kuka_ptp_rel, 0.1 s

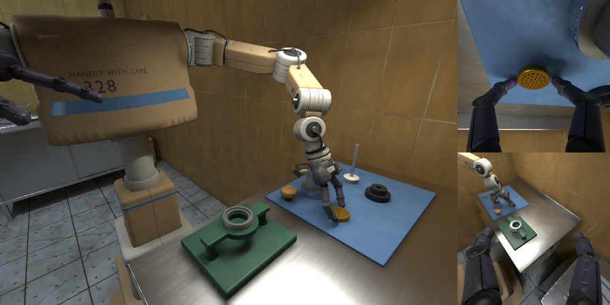R joints 67 55 -32 142 -70 -5 -154, 378 -134 369, 50 71 -50, 82 -57 1, 126, tips 0 -74 146, 0 74 147. L joints 76 45 -103 80 -49 -26 48, 510 396 27, 41 13 -90, -31 95 0, 57, tips 0 38 146, 0 -36 146. Torso joints 592. Base. Camera 764 -111 414, -78 50 -38, 55 83 -4

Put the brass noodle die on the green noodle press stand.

L: GRIP(61.8)
